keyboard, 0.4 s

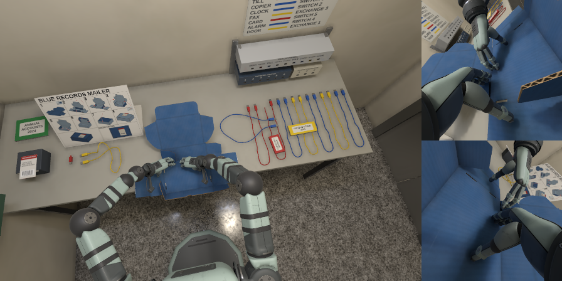R -106 1221 311, -3 100 2, -96 -3 27, 81, tips 13 -8 104, 17 88 105, 4 85 105, -10 90 102. L -230 1202 297, 7 100 5, -77 8 -63, 81, tips 13 10 103, 19 -91 104, 3 -89 105, -11 -89 102. Base. Camera 2084, 0 94 35, 100 0 0

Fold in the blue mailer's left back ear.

L> a39 r31 s32
